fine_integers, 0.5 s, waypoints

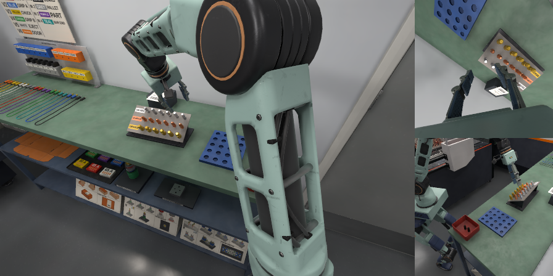R 631 143 198, 46 -22 -86, -36 84 -40, 63. Base. Camera 2 123 562, 74 -11 -66, -15 -99 0
63085,14264,19752,-6375,26159,-4609,6259,0,0,0

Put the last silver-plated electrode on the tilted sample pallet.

63129,14270,22543,-6389,26172,-4580,13800,7,-20,2
